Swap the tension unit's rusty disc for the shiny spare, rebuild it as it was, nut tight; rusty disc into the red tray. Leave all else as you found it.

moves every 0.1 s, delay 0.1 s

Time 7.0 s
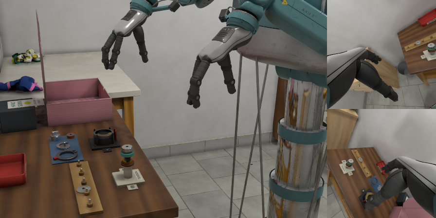C519 R476562522500600500425500434096t515488623i521606624m504606625e531519600 L526563450500600500575500566096t515512623i521394624m504394625e610543452

hold
R500502500 L500502500e499501495
R500507500e501507499 L500507500e498505487
R500513500e501514499 L500514500e498512488
R500519500e501520499 L500520500e499519494
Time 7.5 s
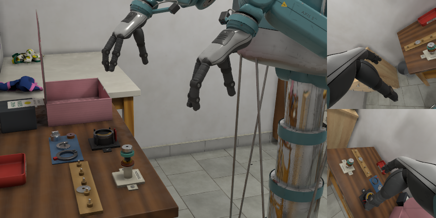C519 R476565522500600500425500434096t515488623i521606624m504606625e531522600 L526566450500600500575500566096t515512623i521394624m504394625e609545449

R500525500e502523499 L500525500e500522499
R500527500e502523498 L500526500e501523500
R500525500e502522499 L500525500e501522500
R500522500e501521499 L500522500e500522500
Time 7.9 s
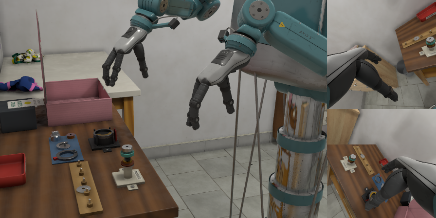C519 R476576522500600500425500434096t515488623i521606624m504606625e532532599 L526577450500600500575500566096t515512623i521394624m504394625e610555448

R500521500e501521499 L500521500e499522499
R500521500e500521499 L500521500e499522499
R500521500e500521499 L500521499e499522499
R500520500e500521499 L500520500e499522500
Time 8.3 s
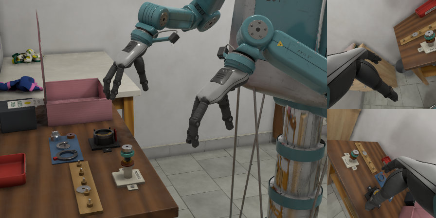C519 R476585522500600500425500434096t515488623i521606624m504606625e533541599 L526586450500600500575500566096t515512623i521394624m504394625e610564448

R500521500e500521499 L500521500e499522500
R500521500e500521499 L500521500e499522500
R500521500e501521499 L500521500e499522499
R500521500e501521499 L500521500e499522499
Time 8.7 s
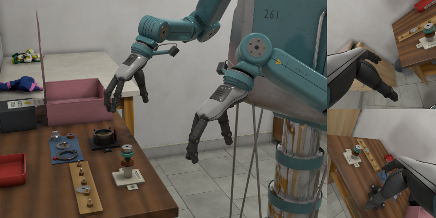C519 R476594522500600500425500434096t515488623i521606624m504606625e533550599 L526595450500600500575500566096t515512623i521394624m504394625e609574448

R500518500e500520499 L500518500e498522499
R500512500e499517500 L500512500e496520499
R500506500e500510500 L500505500
hold
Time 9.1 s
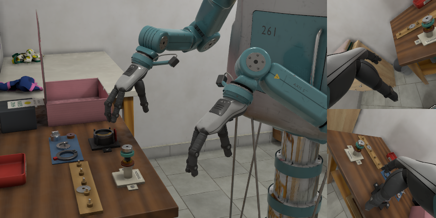C519 R476599522500600500425500434096t515488623i521606624m504606625e533557599 L526600450500600500575500566096t515512623i521394624m504394625e608582447

hold
hold
hold
hold
hold
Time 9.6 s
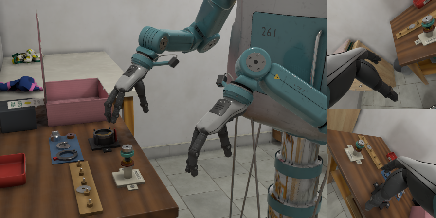C519 R476599522500600500425500434096t515488623i521606624m504606625e533556599 L526600450500600500575500566096t515512623i521394624m504394625e608581447

Ri501500500m501500500
R500500500i502500500
Rm502500500
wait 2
Ri501500500
hold
Rt500501500i500495501m500498500
R501499494500506500500t500507501i500490501m500493500 L509501496
R501497487500513500500t500512501i500486501m500488500 L520502492
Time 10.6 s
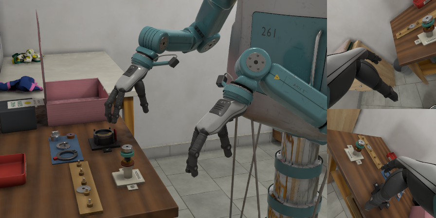C519 R476599522500600500425500434096t515489623i524602625m506605625e533558598 L526600450500600500575500566096t515512623i521394624m504394625e610582447

R502493476500519500500t500515501i500488500m500488500 L527502489
R502491466500522500500t500513500i500489500m500488500 L528502489
R502488455500524500500t500512500i500489500m500488500 L527503489
R503487447500525500500t500513500i500489500m500488500 L527503488
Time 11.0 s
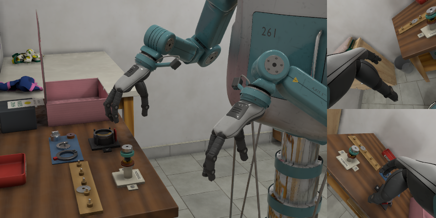C519 R477596510500600500409500458069t515505624i524587626m506590625e530573578 L537601446500600500575500566096t515512623i521394624m504394625e622583444

R504487443500525500500t500513500i500489500m500488500 L527502488
R504489442501524500500t500511500i500489500m500488500 L527502489
R503498451501520500500t500509500i500495500m500489500 L527502489e530495487
R502509464500515501500t500502500i500496500m500495500 L527503488
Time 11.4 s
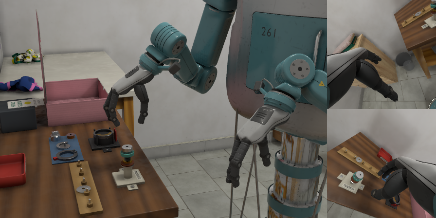C519 R478592486500600500400500493040t515519624i524573626m506575625e526581544 L548602441500600500575500566096t515512623i521394624m504394625e634581439

R501516480500509501500t500502500m500497500 L527503489
R500517493t500503499i500496499m500497499 L527502490
R500512499t499500500i500499500m500499500 L518501493
R500506501t500503500i500498500m500498500
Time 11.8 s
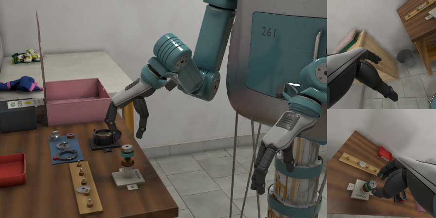C519 R479598479500600501400500504032t515523624i524570625m506570625e528581539 L560603436500600500575500566096t515512623i521394624m504394625e646578435

Rt501510498i500495499m500495499
Rt500501500i500501500m501500500 L500500500
Ri500502500
R499504500m500503501
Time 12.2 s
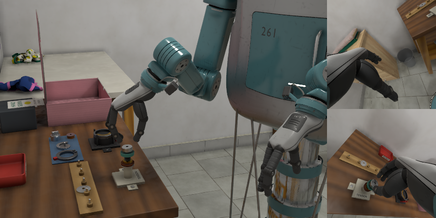C519 R479599479500600500400500504026t515527624i524568625m506568625e528581539 L560603436500600500575500566096t515512623i521394624m504394625e647578435

R497510500499500499500
R497513500
R499511500
R500508500
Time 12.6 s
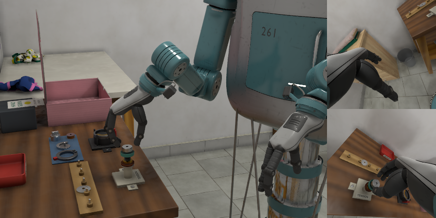C519 R478603479501600500400501504031t515524624i524570625m506570626e529582541 L560603436500600500575500566096t515512623i521394624m504394625e647578435

R500505500
hold
hold
Rt500502500i500499500m500498500
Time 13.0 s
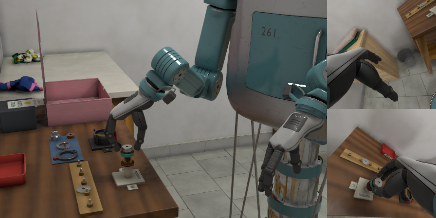C519 R478604479501600500400501504031t515524624i524570625m506570626e530582541 L560603436500600500575500566096t515512623i521394624m504394625e647578435

Rt500505500i500496500m500495500
R500501499t500505500m500495500
Rt500505500i500496500m500494500
Rt500499500i500496500m500494500
Ri500496500m500499500
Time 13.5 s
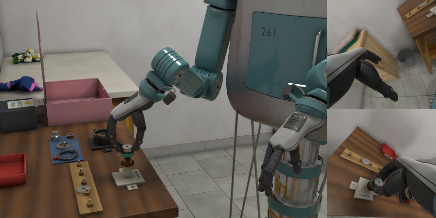C519 R478605479500600500400500504022t515528624i524565625m506564626e530582541 L560603436500600500575500566096t515512623i521394624m504394625e647578435

Ri500495500
Rt501504499i500499499m500497498
Rt501512498i499496499m500493498
Rt502515496i499495498m500491497
Ri499494498
R500500500i499493498m500491497
Rt501513497
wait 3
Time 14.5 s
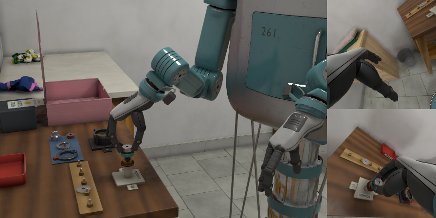C519 R478605479500600500400500504019t515529624i524563625m507563626e530582541 L560603436500600500575500566096t515512623i521394624m504394625e647578435

R500501500500475500500
R500501500500451501500t502517495i499493498m499490496e474489553
R501501501500440501500t501519494i499492498m499490496
R501501501500439500500t501522493i499491497m499489495
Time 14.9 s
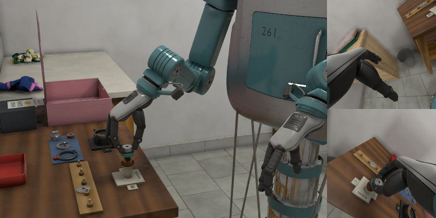C519 R478605479499600500413500450018t516529624i524563625m506562626e521578558 L560603436500600500575500566096t515512623i521394624m504394625e647578435

R501501501500438499500t501524491i498489496m499487494
R501501501500439499500t501525491i498488496
R500500501500440499500e453461515
R500500501500441499500
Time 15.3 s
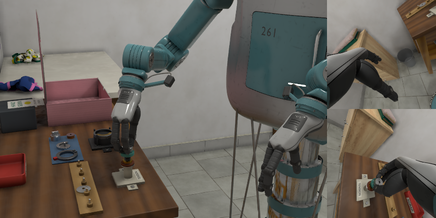C519 R478605479499600501484501401017t516530624i524563625m505562626e500562571 L560603436500600500575500566096t515512623i521394624m504394625e647578435

R499501501500441499500t501524491
R499501501500440499500e474490468
R499500501500439500500
R499500501500438500500
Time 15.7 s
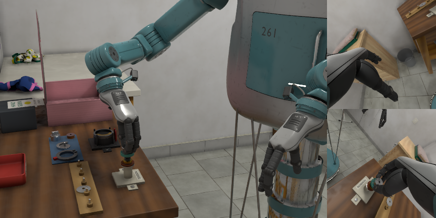C519 R478605479499600500565500424017t516530624i524563625m505562626e489556559 L561603436500600500575500566096t515512623i521394624m504394625e647578435

R499500501500438500500
R499500500501439500500
R500500500501439500500e486480448
R500500500500439501500e483468455
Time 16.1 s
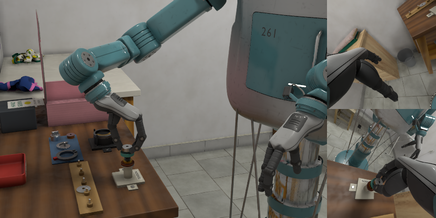C519 R478605479500600500600500504017t515530624i524563625m505562626e482550537 L560603436500600500575500566096t515512623i521394624m504394625e646578435

R500500500500439501500e484462460
R500500500500439501500e488461463
R500500500500439500500e492464467
R499500500501442500500t500519494i498491497m500488495e496471474
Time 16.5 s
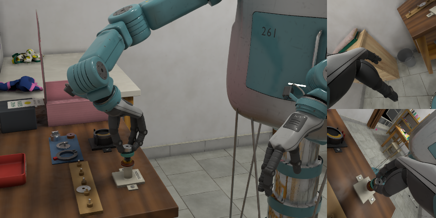C519 R478604478500600499560501580017t515530624i524563625m505562626e477535521 L560603436500600500575500566096t515512623i521394624m504394625e647578435

R499500501501461500500t500507498i499496499m500495498
R500500501500484500500t500499500i500501500m500501500
Rm500501500
R500501500500500500500t501499500i500502500m500502500
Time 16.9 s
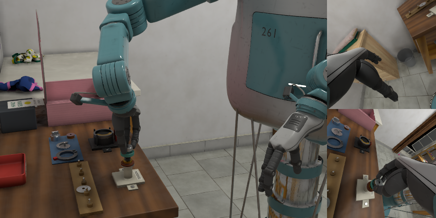C519 R478604479500600500528500596021t515528624i524564625m505564626e476531518 L560603436500600500575500566096t515512623i521394624m504394625e646578435

R500501500500500500500t501499500i500503500m500502500
Rt501496500i500505500m500506500
Rt500495500i500505500m501507499
Rt500496500m501505499
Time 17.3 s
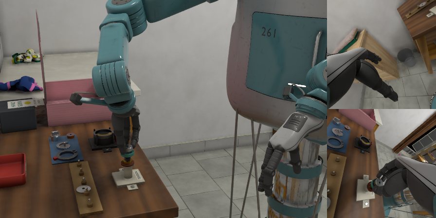C519 R477604479500600500528500596029t515524624i524568625m505569626e476531518 L560603436500600500575500566096t515512623i521394624m504394625e646578435

R501500500500507500500t500499500m501501499
R501500500500529500500e499501506
R501501500499551500500
R500500500499560500500
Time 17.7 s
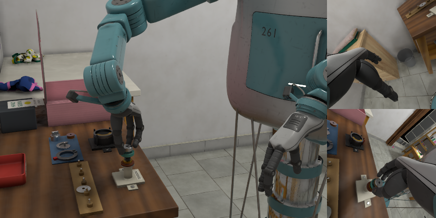C519 R478604479499600500563501578032t515523624i524570625m506571625e476532521 L560603436500600500575500566096t515512623i521394624m504394625e647578435

R500500501500561499500e493505534
R500500500500561499500
R500500500500561500500
R500500501500561500500
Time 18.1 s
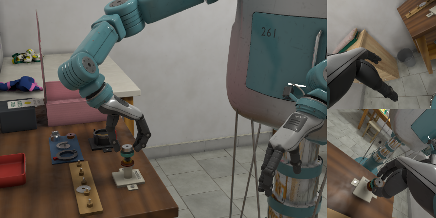C519 R478605479499600500600501500032t515523624i524570625m506571625e473534538 L560603436500600500575500566096t515512623i521394624m504394625e647578435

R500500501499561500500e501495557
R501500501499561500500
R501499500499558500500
R502499500499549500500
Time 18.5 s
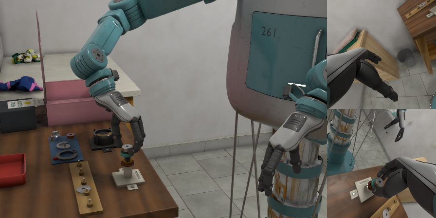C519 R478605479499600501563501423032t515523624i524570625m506571625e475531560 L560603436500600500575500566096t515512623i521394624m504394625e647578435

R502500500499540500500
R502501500499537500500
R502500500499536499500e508505517
R502499499499536499500e512516516
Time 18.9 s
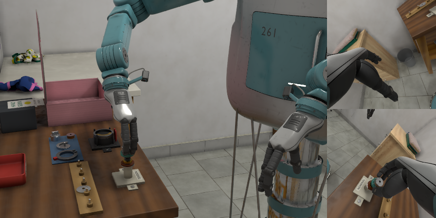C519 R478605479500600500512500401032t515523624i524570625m506571625e477530569 L561603436500600500575500566096t515512623i521394624m504394625e647578435

R501500499500536500500e516526513
R500500499500540500500e520535508
R499500500500548500500
R499500499500555501500
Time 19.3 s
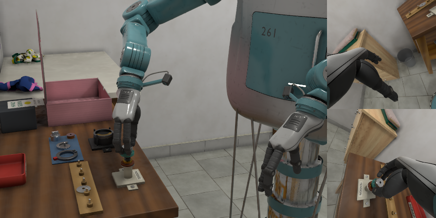C519 R479605479501600501455501411032t515523624i524570625m506571625e485543572 L561603436500600500575500566096t515512623i521394624m504394625e647578435

R498499498500559501500
R499500499500561501500t500504500i500496500m500496500
R499500499500562501500t500505500i500495500
R501500499501553501500m500496500
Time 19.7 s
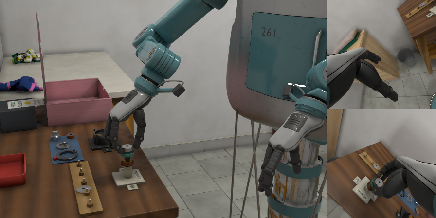C519 R478604479500600499402500478026t515526624i524567625m506568625e494562558 L560603436500600500575500566096t515512623i521394624m504394625e646578435

R502500500501530500500t500501500i500495500m500496500
Rt500498500i500495500m500496500
Rt500502500i499499500m500499500
R501501499501490500500t500509498i499497499m500498499
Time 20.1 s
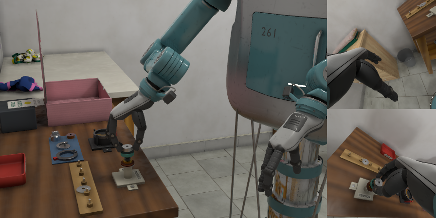C519 R478604479500600499400500504023t515526624i524564626m506565625e497566551 L560603436500600500575500566096t515512623i521394624m504394625e646578435

R501501499501467500500t501516496i498494498m500495498
R500501500500448500500t502518495i499491497m500492497
R500500501500440500500e477456549
R500500501500440500500t501518494i499491497m500491496
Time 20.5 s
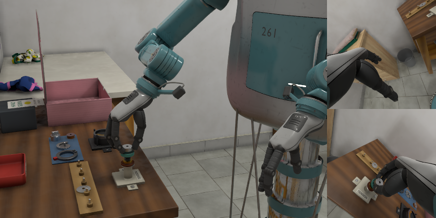C519 R478605479500600500417500444019t516530624i524563625m506564625e490555565 L561603436500600500575500566096t515512623i521394624m504394625e647578435

R500500501500442500500
R501500501499446499500m500491497
R500500501499452499500e482466504
R499500500499458499500
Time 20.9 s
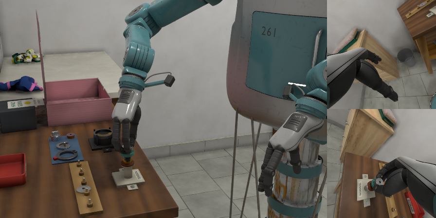C519 R478605479500600500481500402018t516530624i524563625m506565625e483539573 L560603436500600500575500566096t515512623i521394624m504394625e647578435

R499500500500461500500
R499500500500460500500
R499500500500459500500
R500499500500458500500
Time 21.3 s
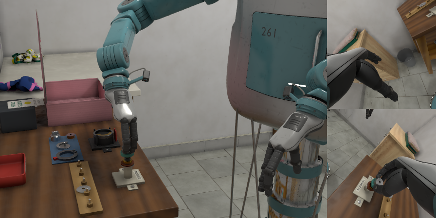C519 R478605479500600500537500407018t516530624i524563625m506564625e478535567 L561603436500600500575500566096t515512623i521394624m504394625e647578435

R500500500500451500500
R500500499500444500500
R500499499500440500500
R500500499500438500500t499517495
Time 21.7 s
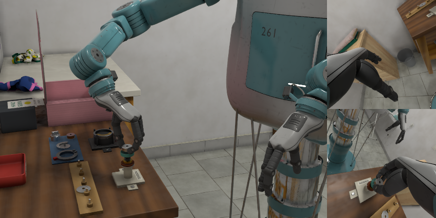C519 R478604479500600499591500460018t516530624i524563625m506564625e476539550 L560603436500600500575500566096t515512623i521394624m504394625e646578435

R500500499500438500500e497495442
R501499499501439501500
R500499499501439502500
R501500499500438501500e505493461 L500500500
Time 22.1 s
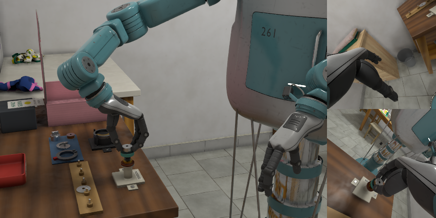C519 R478604479500600499589500546019t516530624i524563625m506564625e476537528 L560603436500600500575500566096t515512623i521394624m504394625e646578435

R501500499500438501500e502485468
R501500499500441501500t500515496i499493498m500493497e499478475
R501500499500460501500t500506499i499497500m500497499
R501500500500483501500t500499500i500501500m500501500
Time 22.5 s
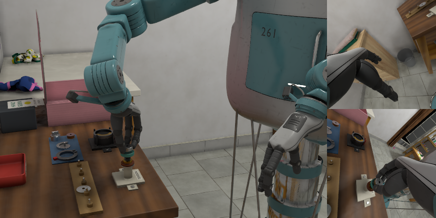C519 R478604478500600500531500595019t516529624i525563625m507564625e476531518 L560603436500600500575500566096t515512623i521394624m504394625e646578435

Ri500501500m500501500
R500500500500499500500t499498500i500502500m500502500
Rt499498500i500502500m500503500
Rt499496500i500504500m500504500
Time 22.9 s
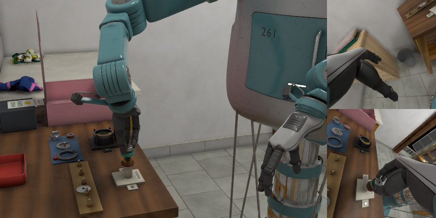C519 R478604478500600500528500596024t516527624i524565625m507566625e476530518 L560603436500600500575500566096t515512623i521394624m504394625e646578435

hold
Ri500503500m500503500
hold
R500500500500514500500i499502500e500499501
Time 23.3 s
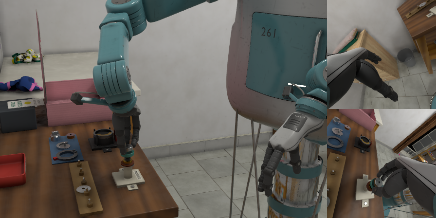C519 R478604478500600500528500596031t515524624i525569625m507570625e476530518 L560603436500600500575500566096t515512623i521394624m504394625e646578435

R499500500500536500500
R499500500500551500500
R500501501500555500500
R499500501500555500500e493503532
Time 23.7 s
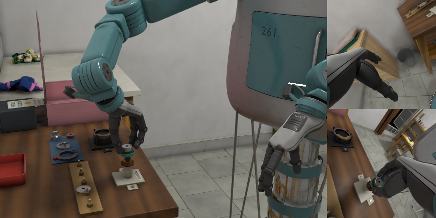C519 R478604478500600500580500560032t515523624i524570625m507570625e475533524 L560603436500600500575500566096t515512623i521394624m504394625e647578435

R500500501500555500500
R500500501500556500500
R500500501499556500500e497500550
R500500501499555500500
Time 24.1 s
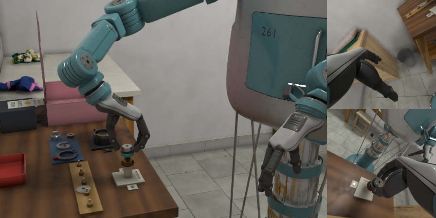C519 R477604479499600500599501483032t515523624i524570625m507570625e473533542 L560603436500600500575500566096t515512623i521394624m504394625e647578435

R501500500499555500500
R501500500499553499500e505493547
R501500501499551500500
R501500501500547500500
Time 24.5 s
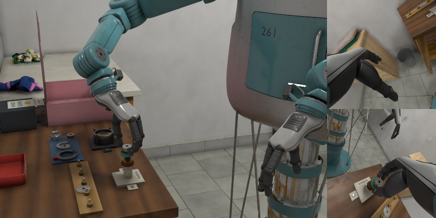C519 R477604479499600501558501418032t515523624i524570625m507570625e475530561 L560603436500600500575500566096t515512623i521394624m504394625e647578435

R502500500499541500500
R502500500499537500500
R502500500499536499500e510510516
R502500499500538499500e515524516
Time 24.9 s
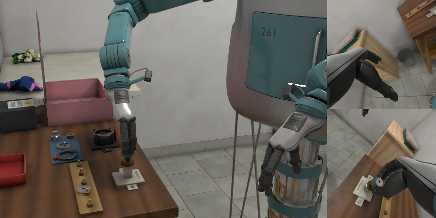C519 R478604479500600500505500400032t515523624i524570625m507570625e478530570 L560603436500600500575500566096t515512623i521394624m504394625e647578435

R500500500500539500500e517531511
R499500499500543501500
R498500499500550501500
R499499498499554501500
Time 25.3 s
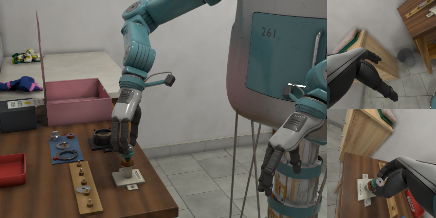C519 R478604479500600501445501416032t515523624i524570625m507570625e484543571 L560603436500600500575500566096t515512623i521394624m504394625e646578435

R499499499499556501500
R500500499500556501500t500505500i500495500m500495500
R500501499501556500500
R501500499501546500500t500505500i500495500m500495500
